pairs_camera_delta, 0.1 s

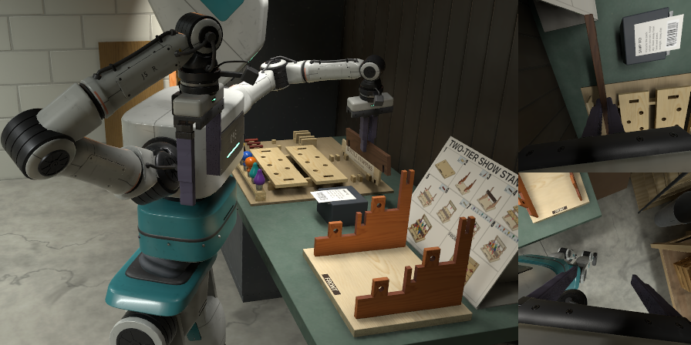R -102 17 1064, -2 93 37, -23 36 -90, 128. L 332 -80 1863, 3 85 53, -97 15 -19, 11. Base. Camera 786, 2 -93 -37

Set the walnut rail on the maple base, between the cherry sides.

R: position x=+0 y=+0 z=+0 rotation rx=+0.1 ry=+0.0 rz=-0.1 | L: position x=-10 y=+9 z=-52 rotation rx=-1.2 ry=+0.0 rz=-0.1 grip=-11
